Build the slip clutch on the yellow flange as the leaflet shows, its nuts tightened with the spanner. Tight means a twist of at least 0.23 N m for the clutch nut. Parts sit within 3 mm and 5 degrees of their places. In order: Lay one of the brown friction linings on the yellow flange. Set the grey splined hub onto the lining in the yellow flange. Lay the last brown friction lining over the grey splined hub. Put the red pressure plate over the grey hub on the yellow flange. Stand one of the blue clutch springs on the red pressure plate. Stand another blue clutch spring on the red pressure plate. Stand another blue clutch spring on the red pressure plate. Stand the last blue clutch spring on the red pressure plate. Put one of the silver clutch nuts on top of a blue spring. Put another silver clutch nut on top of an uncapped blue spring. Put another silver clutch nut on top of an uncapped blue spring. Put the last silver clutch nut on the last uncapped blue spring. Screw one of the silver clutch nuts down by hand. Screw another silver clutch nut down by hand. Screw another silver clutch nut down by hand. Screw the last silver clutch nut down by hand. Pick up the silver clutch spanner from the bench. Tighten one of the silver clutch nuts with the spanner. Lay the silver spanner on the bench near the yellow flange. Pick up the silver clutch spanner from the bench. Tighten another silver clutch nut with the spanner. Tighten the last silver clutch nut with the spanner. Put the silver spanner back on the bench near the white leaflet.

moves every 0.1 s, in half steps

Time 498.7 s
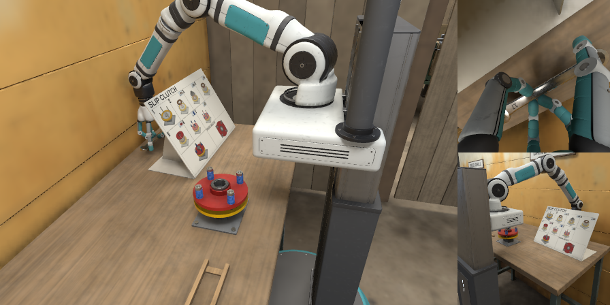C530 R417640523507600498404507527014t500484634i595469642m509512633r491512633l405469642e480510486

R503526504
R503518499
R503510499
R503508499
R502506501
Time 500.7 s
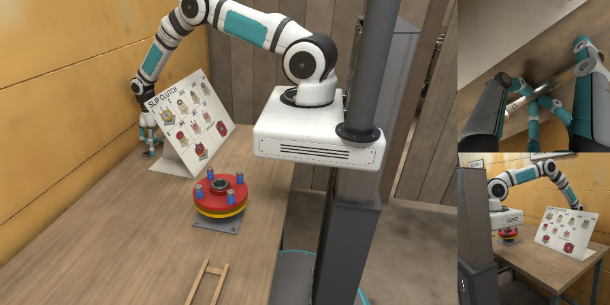C530 R417645524507600498404507528016t500484634i597468641m509513633r491513634l404469642e478515487

Rt500499500i499500500m501501500r499501500
Rt500499500i501500499
Rt500498500i500501500m502501500r498501500
Rt500495500i502500499m503504500r497504500l498499499
Rt500492499i508497495m505507499r495506499l490497493
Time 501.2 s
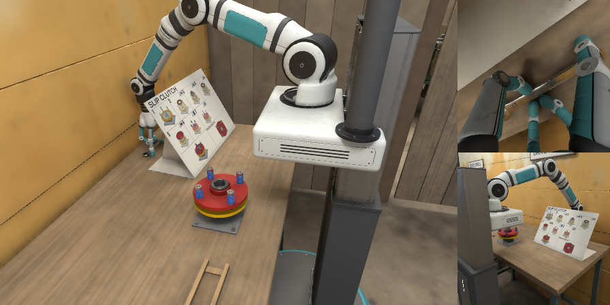C530 R417645524507600498404507528022t500480634i597468641m511515633r489515634l403469641e478515487

Ri511496493r496506499l488496492
Ri511496492m503504500l488496491
Ri508498493l491497493
Ri505498495l495498495
Ri504499496l497499497
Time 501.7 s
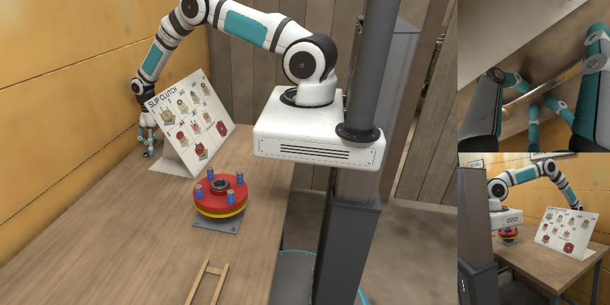C530 R417645524507600498404507528034t500475633i611464631m515520633r485520633l390464632e478515487

Rl498499498
R501500498l498499498
R502502496499500502500l496499496
Rl498499498
R502494501l497499497
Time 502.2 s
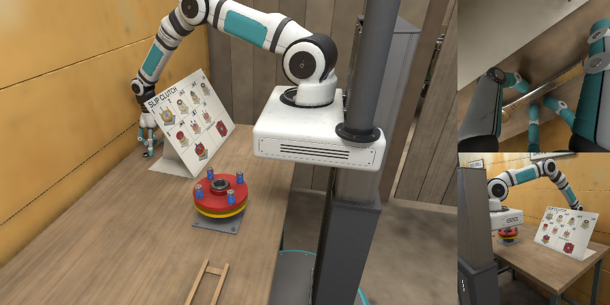C530 R417646524506600498404507528034t500475633i612463629m515520633r485520633l389464631e478515487

R502486501
R503480499502500501500l498500498
R501474498501500503500
R500464496
R495454484501500503500l497499497
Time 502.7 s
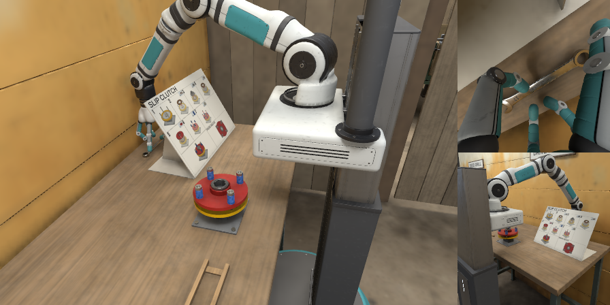C530 R416639523505600499404505528034t500475633i613463629m515520633r485520633l389464631e480510486

R489448467
R482450445
R476454426499500502500
R474462413501500503500l498499498
R473468406
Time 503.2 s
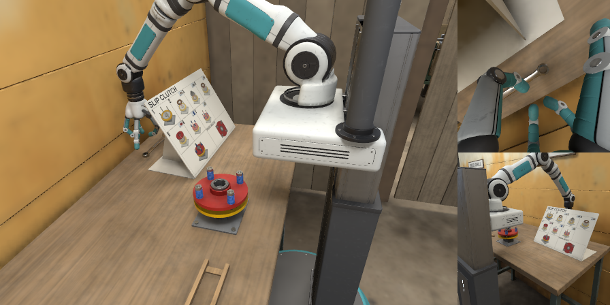C530 R410627505503600500404503528034t500475633i613463629m515520633r485520633l388464630e481500476

R474472404l499499499
R473474406499500502500
R474476404
R476476405501500503500
R478474406
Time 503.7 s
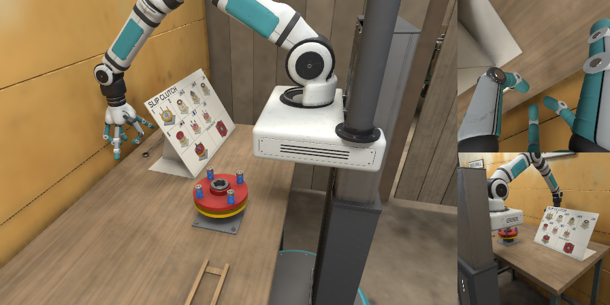C530 R403621478501600501404501528034t500475633i613463629m515520633r485520633l387463629e480494462

R481472405498500504500
R482472406
R484468407
R488468414500500500500
R491470425
